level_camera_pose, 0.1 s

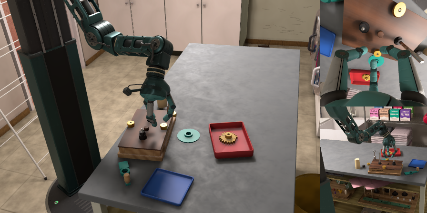R -56 643 971, 0 100 0, 37 0 93, 36, tips 0 -26 152, 23 13 152, -23 13 152. Base. Camera 747, -4 52 85, 100 7 0
R486661493500600500537500593036t500500500i500500500m500500500 B500500500

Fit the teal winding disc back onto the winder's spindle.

R492661491500600500522500598036
